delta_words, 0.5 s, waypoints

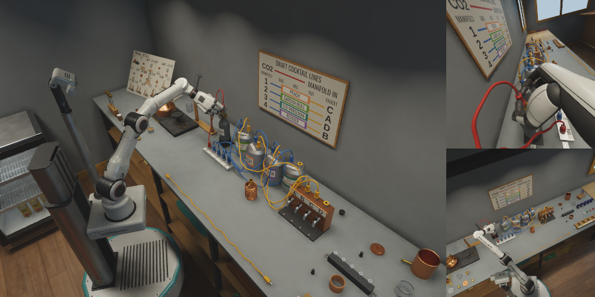R -52 956 1658, 68 67 31, 45 -4 -89, 6, tips 25 47 155, 26 84 157, 9 64 89, -15 61 79, -32 59 72. Base. Camera 2029, -4 61 79, 100 6 0

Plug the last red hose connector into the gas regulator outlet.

R right 5 up 3 away 3 open 5t499497500i499506500m500499512r500498509l501496508 B500500500
